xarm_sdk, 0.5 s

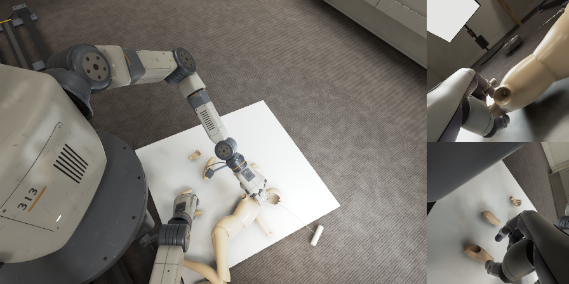R 326 98 51, 30 15 -94, -44 90 1, 21, tips 15 21 124, 15 72 126, 7 43 66, -10 40 58, -22 39 53. L 543 191 45, 42 -26 -87, -69 54 -49, 13, tips 15 -27 124, 15 -67 126, 6 -45 62, -10 -43 56, -22 -41 51. Base. Camera 428 -81 908, -9 47 -88, 97 24 3
right.set_servo_cartesian([326.0, 98.0, 51.0, 179.5, 19.6, -154.1])
right.set_gripper_position(188)
right.move_thumb(14.6, 21.4, 124.2)
right.move_index(15.2, 72.4, 125.8)
right.move_middle(6.6, 42.8, 65.9)
right.move_ring(-9.7, 40.3, 58.4)
right.move_little(-21.8, 39.3, 53.0)
left.set_servo_cartesian([543.5, 191.4, 44.9, -150.7, 2.9, -126.4])
left.set_gripper_position(119)
left.move_thumb(15.1, -27.4, 124.5)
left.move_index(14.7, -66.5, 125.8)
left.move_middle(6.4, -45.1, 62.2)
left.move_ring(-10.0, -43.2, 55.6)
left.move_little(-21.8, -41.5, 51.0)
base.move(0.0, 0.0, 0.0)

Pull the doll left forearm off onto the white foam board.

right.set_servo_cartesian([379.4, 94.2, 104.0, 175.0, 10.4, -172.8])
right.set_gripper_position(194)
right.move_thumb(14.7, 20.3, 124.2)
right.move_index(15.3, 73.4, 125.8)
right.move_middle(6.6, 43.3, 73.7)
right.move_ring(-9.7, 40.0, 63.5)
right.move_little(-21.3, 39.0, 57.8)
left.set_servo_cartesian([543.4, 191.7, 45.1, -150.8, 2.9, -126.4])
left.set_gripper_position(5)
left.move_thumb(18.2, -58.4, 112.5)
left.move_index(20.8, -34.0, 112.1)
left.move_middle(6.4, -45.2, 62.1)
left.move_ring(-10.2, -43.5, 55.4)
left.move_little(-21.2, -41.0, 51.3)
